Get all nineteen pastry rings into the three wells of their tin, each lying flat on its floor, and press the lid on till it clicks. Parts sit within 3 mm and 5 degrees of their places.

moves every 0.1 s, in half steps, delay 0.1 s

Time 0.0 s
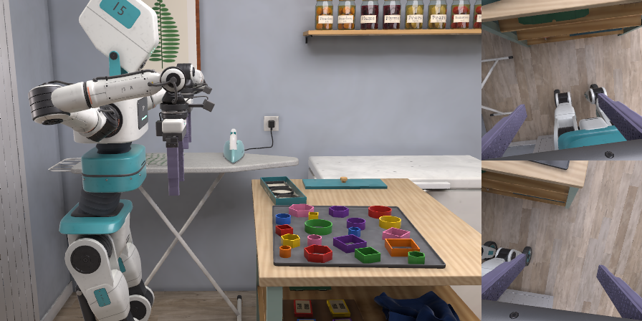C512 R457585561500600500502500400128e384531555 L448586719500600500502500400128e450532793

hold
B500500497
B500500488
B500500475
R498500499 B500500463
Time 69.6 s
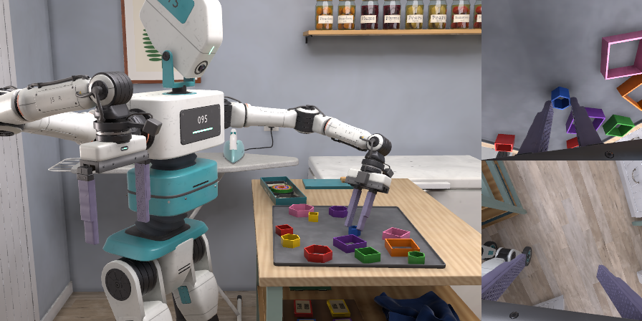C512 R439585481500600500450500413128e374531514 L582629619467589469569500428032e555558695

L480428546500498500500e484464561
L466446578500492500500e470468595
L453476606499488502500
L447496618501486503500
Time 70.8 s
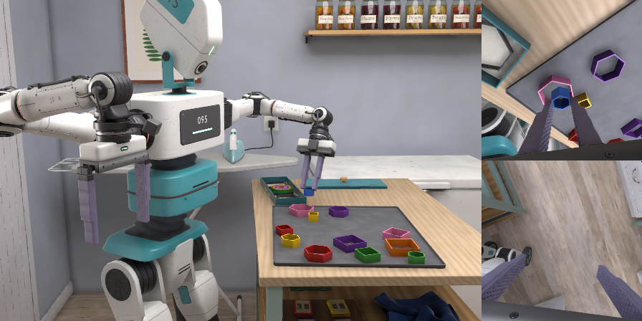C512 R439585481500600500450500413128e374532514 L554619687479589460588499452032e504552752

L449504619502484501500e393502526
L452512612502488501500e408500514
L456520600502492501500e426498507
L471526567502496501500e457502503
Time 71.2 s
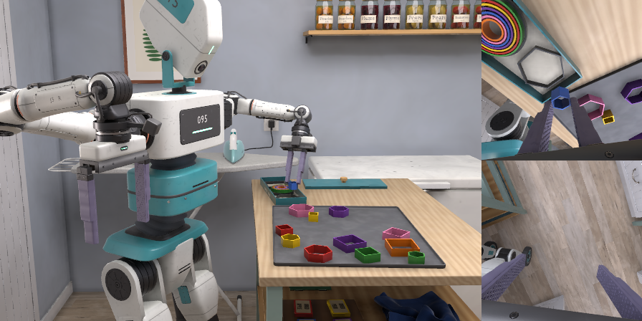C512 R439585481500600500450500413128e374531514 L542622714483589458592500462032e482552756

L485528533502498501500
L497520512
hold
hold
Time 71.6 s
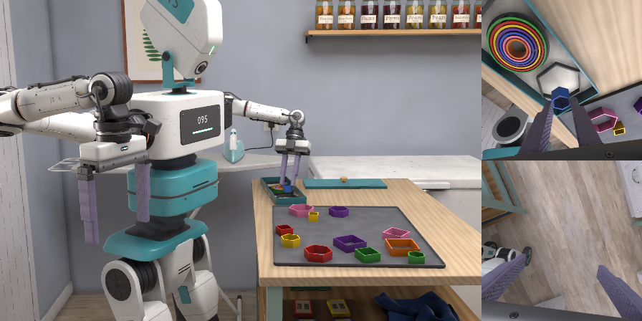C512 R439585481500600500450500413128e374532514 L541625716483589458592500462032e480552756

hold
L500508500
L500516500
L500524500
L500530500
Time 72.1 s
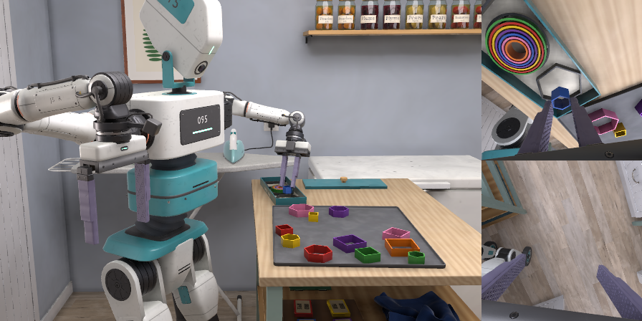C512 R439585481500600500450500413128e374532514 L541628716483589458592500462032e481552756

L500532500
L500528500500500500510
L500516500500498500506
hold
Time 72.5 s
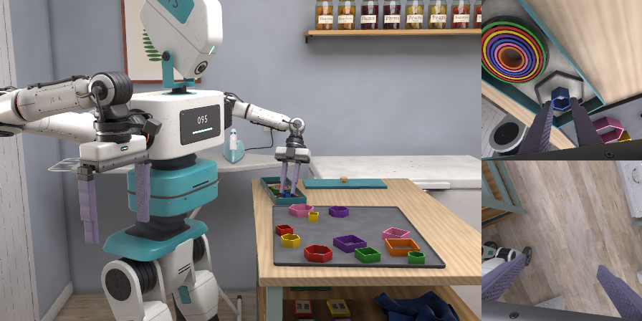C512 R439585481500600500450500413128e374532514 L541634716482589458592500462032e482553756

hold
hold
hold
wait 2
L500484500
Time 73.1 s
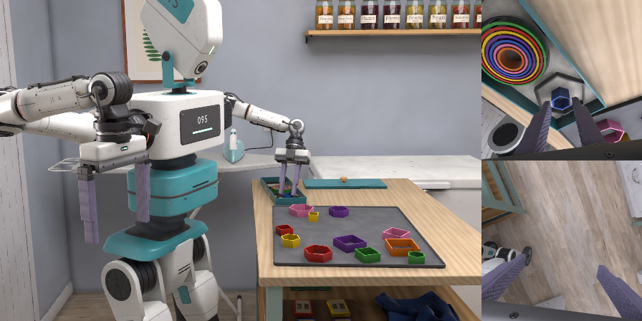C512 R439585481500600500450500413128e374532514 L541634716483589458593500463038e482553756

L503464495
L514446471500498500500e503504499
L528438442500494500500
L544458414500488500500
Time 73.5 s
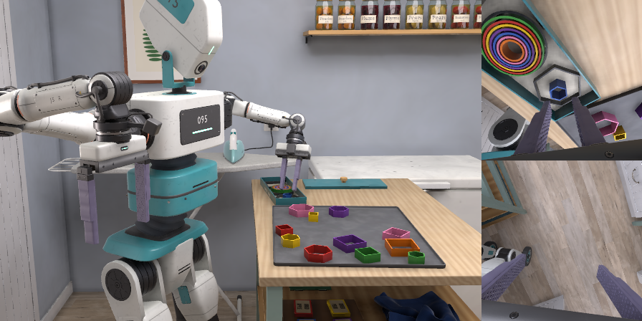C512 R439585481500600500450500413128e374531514 L544625712484589458593500464038e483553756

L553484392500480500513
L559496383500474500500
L560498382500470500500
L560500382498468499500
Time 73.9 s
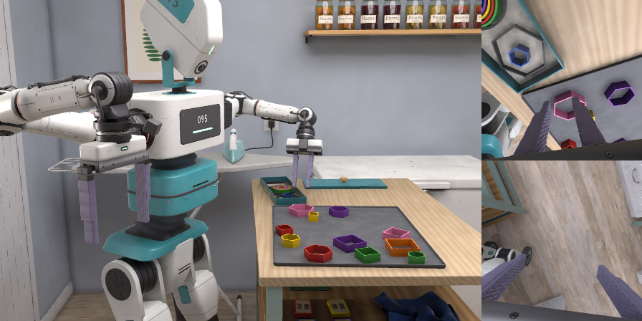C512 R439585481500600500450500413128e374531514 L555621688490590457598501479038e499552754

L560500382498468499500
L562500383498466499500
L562502383498466499500
L562500383499468497500
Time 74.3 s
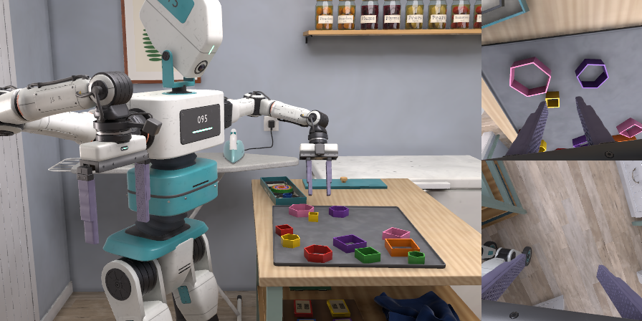C512 R439585481500600500450500413128e374531514 L568621662501589455600501504051e519552745

L562500383499468497500
L562500383498468499500e592502424
L563500384498468499500e588496412
L562500385499468497500e582496403
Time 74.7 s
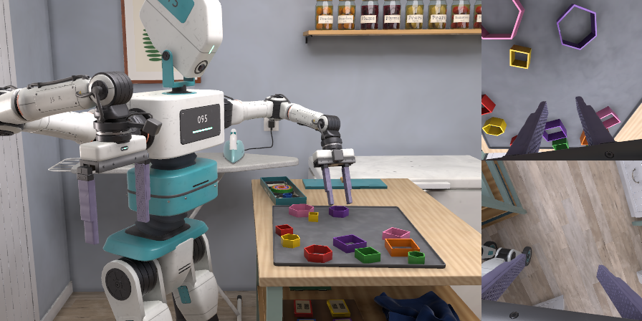C512 R439584481500600500450500413128e374531515 L581621636511589457596501527051e539553728

L562502385501466498500e573496395
L564500386501466498500
L562500385499468497500
L562500385499468497500
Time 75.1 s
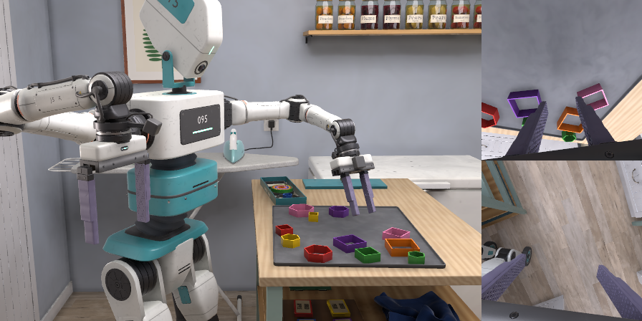C512 R439585481500600500450500413128e374531514 L594621611521590461587501549051e553552703

L564500386499468497500
L564500386499468497500
L562502390499472497500
L556510398499478497500
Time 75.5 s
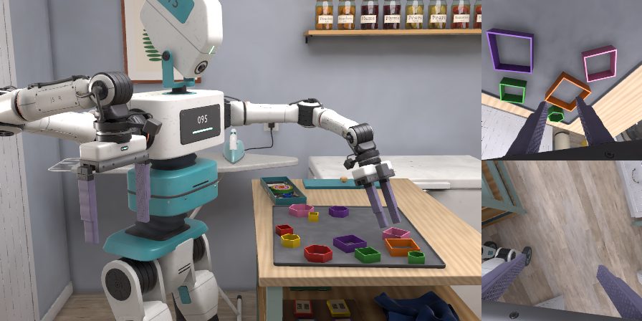C512 R439585481500600500450500413128e374531514 L608621582530590468572501570051e557554673

L550520408499486497500
L536526437499492497500
L521530468
L511522490
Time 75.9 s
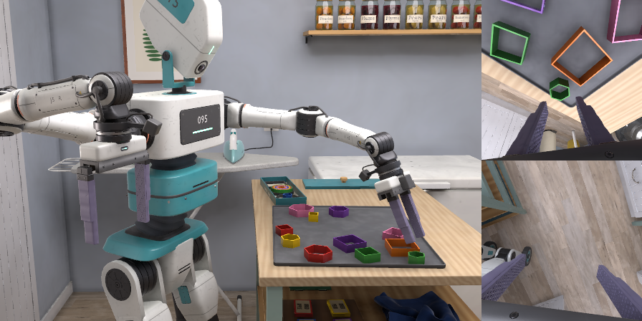C512 R439585481500600500450500413128e374531514 L614626568533590470567501575051e552558651

L506508499
L504502500501500498500
hold
hold
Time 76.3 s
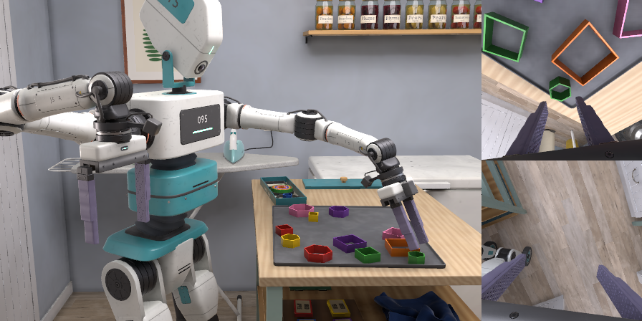C512 R439585481500600500450500413128e374531514 L615628567534589470567500575051e551559650

L500516500500506500500
L500530500500510500500
L500530500
L500520500498502499487
